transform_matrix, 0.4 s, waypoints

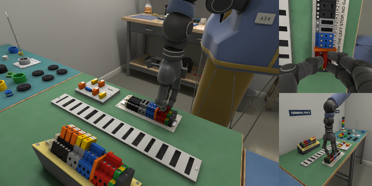R 528 -415 75, -2 2 -100, -95 31 2, 6, tips 0 -15 176, 15 13 178, -15 13 178. Camera 983 -429 418, -81 -15 -56, -21 98 5
matrix: -0.315 -0.949 -0.017 0.528 -0.949 0.314 0.022 -0.415 -0.015 0.023 -1.000 0.075; gripper: 0.006; thumb: 0.000 -0.015 0.176; index: 0.015 0.013 0.178; middle: -0.015 0.013 0.178

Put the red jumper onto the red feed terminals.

matrix: -0.315 -0.949 -0.018 0.528 -0.949 0.314 0.022 -0.415 -0.015 0.024 -1.000 0.075; gripper: 0.019; thumb: 0.000 -0.023 0.176; index: 0.015 0.021 0.178; middle: -0.015 0.021 0.178
